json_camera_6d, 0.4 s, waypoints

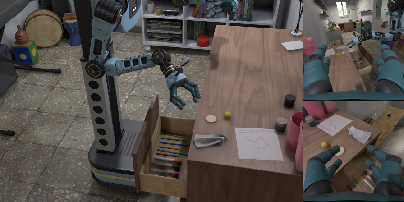R 153 1 1502, 50 83 -26, -84 39 -37, 57, tips 19 -36 131, 19 37 131, -19 36 131, -19 -36 131. L 322 -401 1706, -50 60 -62, -84 -18 50, 112, tips 19 66 131, 19 -66 131, -19 -66 131, -19 66 131. Camera 1279, -4 -78 -62
{"right": {"position": [0.153, 0.001, 1.502], "rotation": [0.205, -0.406, -0.890, -0.842, 0.392, -0.372], "gripper": 0.057, "thumb": [0.019, -0.036, 0.131], "index": [0.019, 0.037, 0.131], "middle": [-0.019, 0.036, 0.131], "ring": [-0.019, -0.036, 0.131]}, "left": {"position": [0.322, -0.401, 1.706], "rotation": [-0.191, -0.776, -0.602, -0.844, -0.183, 0.504], "gripper": 0.112, "thumb": [0.019, 0.066, 0.131], "index": [0.019, -0.066, 0.131], "middle": [-0.019, -0.066, 0.131], "ring": [-0.019, 0.066, 0.131]}}

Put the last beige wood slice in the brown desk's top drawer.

{"right": {"position": [0.203, 0.002, 1.493], "rotation": [0.308, -0.603, -0.736, -0.476, 0.572, -0.668], "gripper": 0.057, "thumb": [0.019, -0.036, 0.131], "index": [0.019, 0.036, 0.131], "middle": [-0.019, 0.036, 0.131], "ring": [-0.019, -0.036, 0.131]}, "left": {"position": [0.321, -0.400, 1.706], "rotation": [-0.192, -0.775, -0.602, -0.844, -0.182, 0.504], "gripper": 0.112, "thumb": [0.019, 0.066, 0.131], "index": [0.019, -0.066, 0.131], "middle": [-0.019, -0.066, 0.131], "ring": [-0.019, 0.066, 0.131]}}
